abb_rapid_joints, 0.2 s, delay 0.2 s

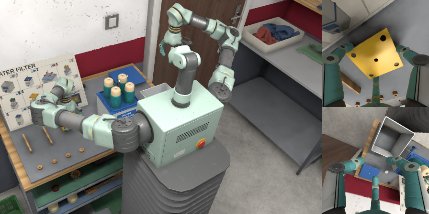R joints 108 52 -84 106 -124 135 102, 452 -282 1157, 0 0 -100, 9 100 0, 59, tips 0 -38 146, 32 18 146, -33 19 146. L joints 78 35 -98 76 -121 86 -72, 568 243 836, 0 -1 -100, 0 -100 1, 110, tips 0 60 147, 58 -30 147, -56 -30 147. Torso joints 407. Base. Camera -577 597 2065, 56 -47 -68, -56 -82 11
T_ROB_R: MoveAbsJ [107.8,52.1,-83.7,105.6,-123.9,134.7,101.7], vmax, fine, tool0;
T_ROB_R: g_MoveTo 58.9;
T_ROB_R: Set_thumb [0.0,-37.5,146.4];
T_ROB_R: Set_index [32.5,18.3,146.4];
T_ROB_R: Set_middle [-32.6,18.7,146.4];
T_ROB_L: MoveAbsJ [77.7,35.1,-98.2,76.1,-121.4,85.9,-72.1], vmax, fine, tool0;
T_ROB_L: g_MoveTo 110.4;
T_ROB_L: Set_thumb [0.0,60.4,147.4];
T_ROB_L: Set_index [58.0,-30.3,147.3];
T_ROB_L: Set_middle [-56.5,-29.6,147.2];
Set_torso [406.8];
Set_base [0.0,0.0,0.0];

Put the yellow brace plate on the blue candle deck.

T_ROB_R: MoveAbsJ [107.8,52.2,-83.7,105.7,-123.9,134.7,101.7], vmax, fine, tool0;
T_ROB_R: Set_thumb [0.0,-37.1,146.4];
T_ROB_R: Set_index [32.2,18.2,146.4];
T_ROB_R: Set_middle [-32.5,19.3,146.3];
T_ROB_L: MoveAbsJ [86.0,37.4,-98.7,81.7,-119.6,93.2,-73.0], vmax, fine, tool0;
T_ROB_L: g_MoveTo 95.4;
T_ROB_L: Set_thumb [0.0,50.5,147.6];
T_ROB_L: Set_index [34.7,-20.3,147.3];
T_ROB_L: Set_middle [-34.4,-21.4,147.1];
Set_base [0.0,-0.1,0.0];
